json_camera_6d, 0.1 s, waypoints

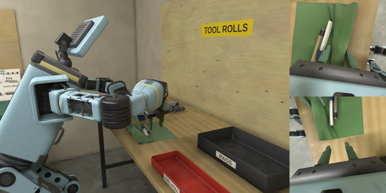R 53 140 1116, -2 84 54, 91 -21 35, 45. L -56 178 1281, 36 93 -4, -91 34 -22, 46. Base. Camera 501, -2 -97 -24
{"right": {"position": [0.053, 0.140, 1.116], "rotation": [-0.405, -0.503, 0.764, 0.914, -0.209, 0.348], "gripper": 0.045}, "left": {"position": [-0.056, 0.178, 1.281], "rotation": [0.194, -0.113, -0.974, -0.913, 0.342, -0.222], "gripper": 0.046}, "base": [0.000, 0.000, 0.000]}

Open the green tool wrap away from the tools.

{"right": {"position": [0.052, 0.139, 1.116], "rotation": [-0.407, -0.501, 0.764, 0.914, -0.214, 0.346], "gripper": 0.045}, "left": {"position": [-0.057, 0.176, 1.280], "rotation": [0.192, -0.111, -0.975, -0.911, 0.351, -0.219], "gripper": 0.046}, "base": [0.001, 0.000, 0.000]}
